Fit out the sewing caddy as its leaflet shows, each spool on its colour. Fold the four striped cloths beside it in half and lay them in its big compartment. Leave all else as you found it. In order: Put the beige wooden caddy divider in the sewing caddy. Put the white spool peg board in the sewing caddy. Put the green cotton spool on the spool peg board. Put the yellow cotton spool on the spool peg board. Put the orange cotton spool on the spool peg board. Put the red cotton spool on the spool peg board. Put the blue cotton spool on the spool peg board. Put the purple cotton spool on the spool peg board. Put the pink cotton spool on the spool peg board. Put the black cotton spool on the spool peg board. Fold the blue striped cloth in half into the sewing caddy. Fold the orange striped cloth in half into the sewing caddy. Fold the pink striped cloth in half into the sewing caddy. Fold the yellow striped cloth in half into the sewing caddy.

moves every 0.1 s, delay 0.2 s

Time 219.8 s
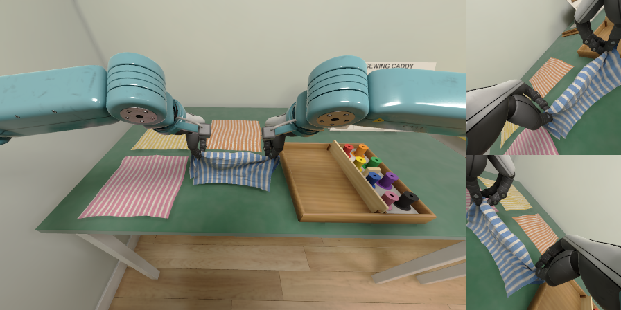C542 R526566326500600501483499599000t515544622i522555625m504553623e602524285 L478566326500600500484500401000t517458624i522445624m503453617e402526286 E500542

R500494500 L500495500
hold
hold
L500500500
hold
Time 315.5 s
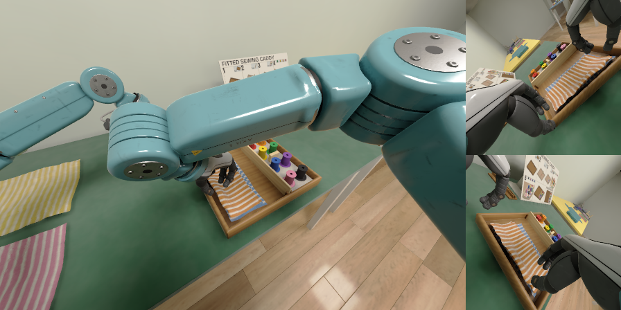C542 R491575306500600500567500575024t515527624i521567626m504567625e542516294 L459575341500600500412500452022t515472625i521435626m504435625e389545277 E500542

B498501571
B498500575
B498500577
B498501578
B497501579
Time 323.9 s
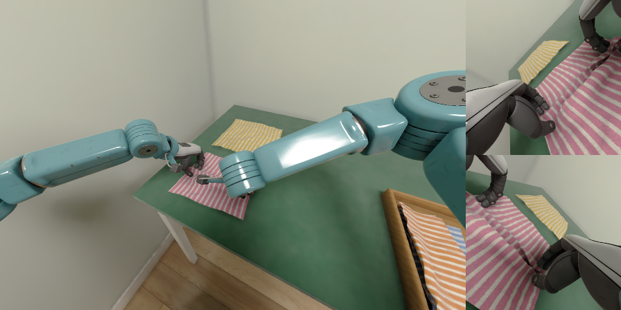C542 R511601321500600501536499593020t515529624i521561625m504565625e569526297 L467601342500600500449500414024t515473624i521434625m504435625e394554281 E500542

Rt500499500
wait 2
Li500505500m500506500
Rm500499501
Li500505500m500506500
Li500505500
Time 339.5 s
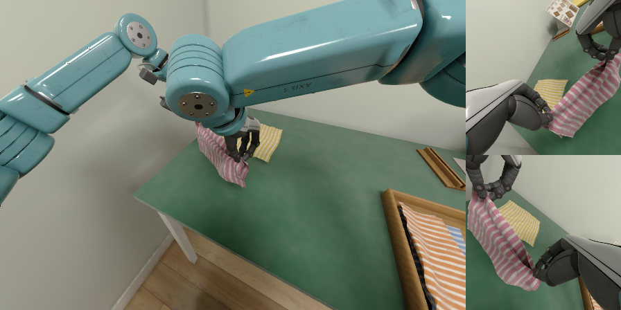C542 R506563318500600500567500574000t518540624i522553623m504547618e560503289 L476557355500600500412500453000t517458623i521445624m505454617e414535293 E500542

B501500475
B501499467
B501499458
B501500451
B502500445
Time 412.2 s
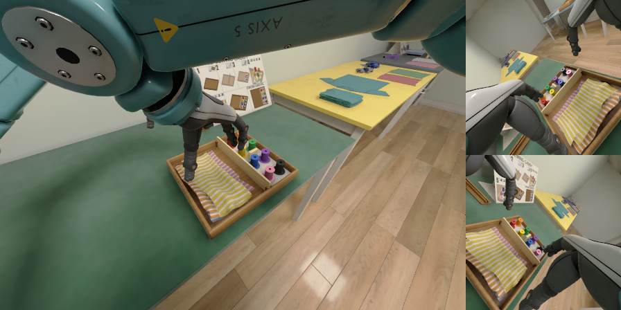C542 R493549303500600500567500574096t515488623i522606624m504607625e548494282 L464549339501600500411500454096t515512623i521394624m504394625e398537285 E500542

R500500500 L500500500
hold
hold
hold
hold
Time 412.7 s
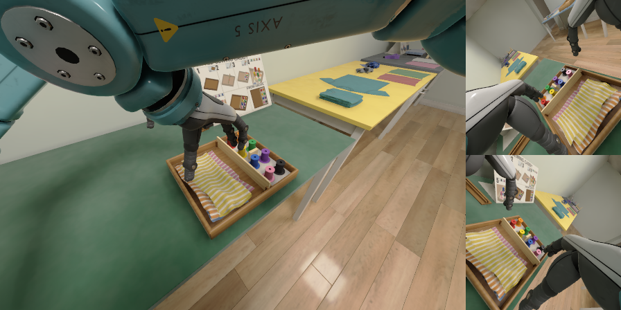C542 R493549303500600500567500574096t515488623i522606624m504607625e548494282 L464549339501600500411500454096t515512623i521394624m504394625e398537285 E500542

hold
hold
hold
hold
hold
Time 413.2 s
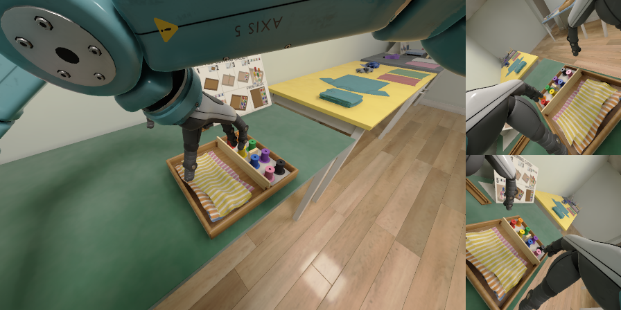C542 R493549303500600500567500574096t515488623i522606624m504607625e548494282 L464549339501600500411500454096t515512623i521394624m504394625e398537285 E500542

done
